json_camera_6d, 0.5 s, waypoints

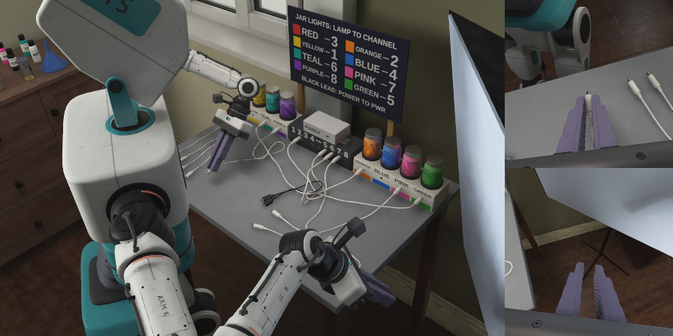R 260 250 1012, 69 44 58, 27 59 -76, 17. L -120 -5 1551, -43 89 14, -61 -40 69, 10. Base. Camera 1801, -9 -78 -62
{"right": {"position": [0.260, 0.250, 1.012], "rotation": [0.677, -0.678, -0.286, 0.266, 0.587, -0.765], "gripper": 0.017}, "left": {"position": [-0.120, -0.005, 1.551], "rotation": [-0.671, -0.210, -0.711, -0.607, -0.395, 0.690], "gripper": 0.010}, "base": [0.000, 0.000, 0.000]}

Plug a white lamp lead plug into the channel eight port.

{"right": {"position": [0.260, 0.250, 1.012], "rotation": [0.677, -0.678, -0.286, 0.266, 0.587, -0.764], "gripper": 0.017}, "left": {"position": [-0.034, -0.047, 1.518], "rotation": [-0.975, -0.217, 0.037, 0.125, -0.405, 0.906], "gripper": 0.000}, "base": [0.000, 0.000, 0.000]}
